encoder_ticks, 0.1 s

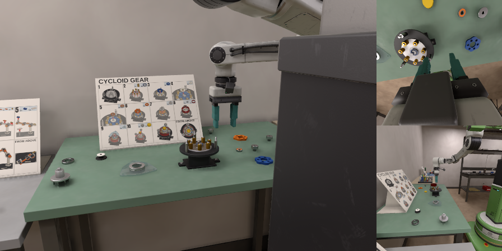R joints 87 75 -114 138 62 -86 57, 653 -139 139, 0 0 -100, -4 -100 0, 50. Torso joints 535. Base. Camera -188 187 389, 94 -22 -28, -24 -97 -1
3034,2897,754,3613,2755,1069,2699,50,535,0,0,2048

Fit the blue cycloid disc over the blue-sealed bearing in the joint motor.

3099,2912,750,3571,2766,1100,2617,76,535,0,0,2048
